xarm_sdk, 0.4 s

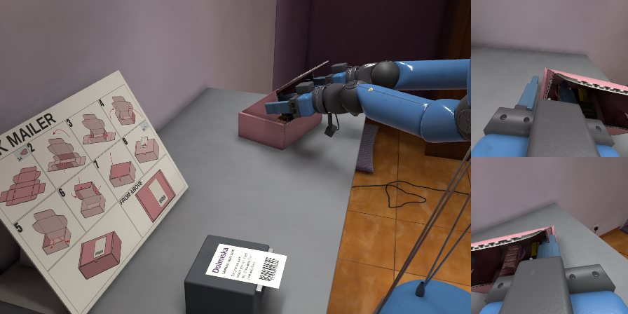R 567 -100 118, 95 1 -30, 0 -100 -3, 2. L 560 102 119, 95 3 -31, 5 -100 3, 44. Base. Camera -31 1074 575, 52 -71 -47, -80 -60 1
right.set_servo_cartesian([566.5, -100.4, 118.3, -175.1, -72.6, -4.6])
right.set_gripper_position(18)
left.set_servo_cartesian([560.3, 101.7, 118.8, 173.7, -71.8, 8.6])
left.set_gripper_position(401)
base.move(0.0, 0.0, 0.0)

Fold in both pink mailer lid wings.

right.set_servo_cartesian([565.9, -100.6, 115.9, -174.8, -72.1, -5.0])
right.set_gripper_position(0)
left.set_servo_cartesian([518.8, 119.2, 145.6, 182.3, -69.2, -3.5])
